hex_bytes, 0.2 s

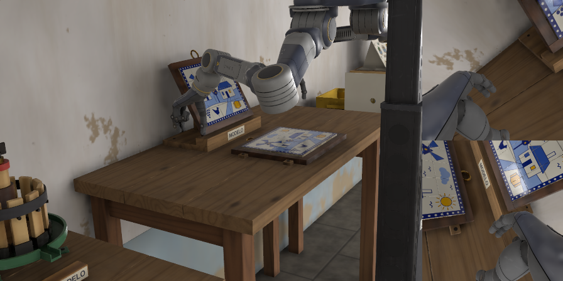R 289 414 1978, 16 99 2, -98 16 -15, 68, tips 15 5 124, 24 88 125, 7 88 125, -10 40 65, -21 39 60. L -80 400 1545, 0 100 0, 82 0 -58, 68, tips 15 -5 124, 24 -88 125, 6 -88 126, -10 -41 66, -21 -39 59. Base. Camera 522, -1 27 96, 100 5 0

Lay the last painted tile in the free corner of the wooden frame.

5A275C7CF71D870BB44B18008008008008008008008008008008008008008008008008008008008008004C3800800800800800800800800800800800800800800800800800800
